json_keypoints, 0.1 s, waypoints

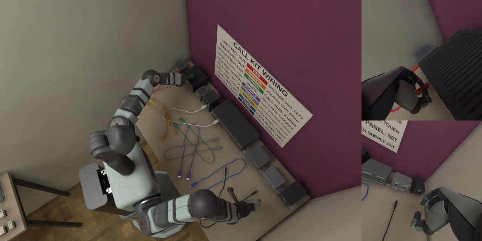R 483 -297 208, 8 20 -98, 94 -34 1, 11, tips 14 23 90, 15 56 91, 6 37 62, -8 34 55. L 495 583 37, 25 5 -97, 16 -99 -1, 1, tips 15 -29 90, 16 -47 91, 6 -38 52, -9 -37 47. Base. Camera 238 -323 1411, 9 41 -91, 91 -39 -9
{"right": {"points": [473.9, -321.5, 324.6, 468.9, -292.0, 207.4, 498.0, -302.4, 207.6], "thumb": [14.3, 22.8, 90.1], "index": [14.7, 55.8, 91.4], "middle": [5.5, 36.9, 61.8], "ring": [-8.2, 33.8, 55.1]}, "left": {"points": [464.6, 577.4, 152.9, 496.6, 572.5, 36.8, 493.2, 593.3, 36.9], "thumb": [15.1, -28.8, 89.6], "index": [15.6, -46.7, 90.9], "middle": [5.5, -38.1, 52.3], "ring": [-8.8, -36.7, 46.5]}, "base": [0.0, 0.0, 0.000]}

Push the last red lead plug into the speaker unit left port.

{"right": {"points": [474.6, -321.5, 324.3, 469.6, -291.8, 207.1, 498.6, -302.2, 207.3], "thumb": [14.3, 23.0, 90.1], "index": [14.7, 56.7, 91.3], "middle": [5.5, 36.1, 61.1], "ring": [-8.3, 33.8, 55.2]}, "left": {"points": [471.9, 575.8, 153.5, 504.4, 572.0, 37.6, 501.1, 591.7, 37.7], "thumb": [18.3, -45.4, 80.7], "index": [19.1, -30.8, 80.8], "middle": [5.5, -38.2, 52.2], "ring": [-8.8, -35.0, 47.9]}, "base": [0.2, 0.0, -0.001]}
